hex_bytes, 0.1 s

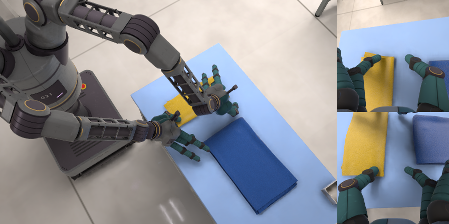R 10 1571 542, 57 77 29, 55 -10 -83, 90, tips 0 -65 231, 37 164 207, 0 53 234, -37 165 206. L 242 1569 717, 43 76 48, 54 20 -82, 82, tips 0 57 232, 37 -164 207, 0 -53 234, -37 -164 207. Camera 2396, -4 93 37, 100 5 0

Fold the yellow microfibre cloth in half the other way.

83184B7AF80080080098180082480380080080080080080080080080084A81F79E8008008009A1800800800800800800800800800800800800
